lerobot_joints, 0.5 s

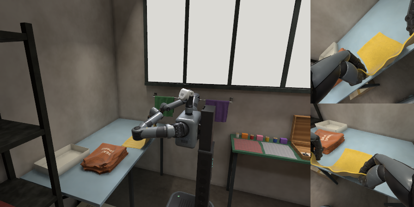R joints 48 113 -49 141 101 -37 54, 458 -216 988, -19 45 -87, 98 6 -18, 0, tips 17 44 121, 24 57 124, 6 57 124, -13 53 121. L joints 75 42 -64 129 61 -105 98, 448 -21 990, -17 4 -98, -98 -6 17, 0, tips 17 -42 122, 24 -56 124, 6 -57 124, -13 -52 121. Torso joints 600. Base. Camera -242 1374 1680, 39 -89 -26, -92 -40 -1
{"right_j1.pos": 47.8, "right_j2.pos": 113.4, "right_j3.pos": -48.9, "right_j4.pos": 141.5, "right_j5.pos": 101.3, "right_j6.pos": -37.3, "right_j7.pos": 54.1, "right_grip.pos": 0, "right_thumb_x.pos": 17.3, "right_thumb_y.pos": 43.5, "right_thumb_z.pos": 121.3, "right_index_x.pos": 24.4, "right_index_y.pos": 57.0, "right_index_z.pos": 124.2, "right_middle_x.pos": 5.6, "right_middle_y.pos": 56.5, "right_middle_z.pos": 123.6, "right_ring_x.pos": -13.1, "right_ring_y.pos": 52.6, "right_ring_z.pos": 121.2, "left_j1.pos": 75.2, "left_j2.pos": 41.5, "left_j3.pos": -63.8, "left_j4.pos": 129.2, "left_j5.pos": 61.5, "left_j6.pos": -105.5, "left_j7.pos": 98.2, "left_grip.pos": 0, "left_thumb_x.pos": 16.5, "left_thumb_y.pos": -42.0, "left_thumb_z.pos": 121.7, "left_index_x.pos": 24.3, "left_index_y.pos": -56.2, "left_index_z.pos": 124.2, "left_middle_x.pos": 5.6, "left_middle_y.pos": -56.8, "left_middle_z.pos": 123.6, "left_ring_x.pos": -13.0, "left_ring_y.pos": -52.3, "left_ring_z.pos": 121.3, "t1.pos": 599.6, "forward.pos": 0.0, "left.pos": 0.0, "turn_left.pos": 0.0}

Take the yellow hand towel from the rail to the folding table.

{"right_j1.pos": 45.4, "right_j2.pos": 101.8, "right_j3.pos": -51.6, "right_j4.pos": 134.2, "right_j5.pos": 93.1, "right_j6.pos": -42.2, "right_j7.pos": 56.5, "right_grip.pos": 0, "right_thumb_x.pos": 19.4, "right_thumb_y.pos": 55.8, "right_thumb_z.pos": 116.1, "right_index_x.pos": 23.4, "right_index_y.pos": 46.3, "right_index_z.pos": 120.1, "right_middle_x.pos": 5.6, "right_middle_y.pos": 53.4, "right_middle_z.pos": 122.5, "right_ring_x.pos": -13.2, "right_ring_y.pos": 52.6, "right_ring_z.pos": 121.2, "left_j1.pos": 76.8, "left_j2.pos": 42.8, "left_j3.pos": -70.9, "left_j4.pos": 123.0, "left_j5.pos": 61.9, "left_j6.pos": -96.0, "left_j7.pos": 95.4, "left_grip.pos": 0, "left_thumb_x.pos": 18.7, "left_thumb_y.pos": -55.3, "left_thumb_z.pos": 116.3, "left_index_x.pos": 23.5, "left_index_y.pos": -46.7, "left_index_z.pos": 120.3, "left_middle_x.pos": 5.6, "left_middle_y.pos": -53.5, "left_middle_z.pos": 122.6, "left_ring_x.pos": -13.1, "left_ring_y.pos": -52.2, "left_ring_z.pos": 121.3, "t1.pos": 598.0, "forward.pos": 0.0, "left.pos": 0.0, "turn_left.pos": 0.0}
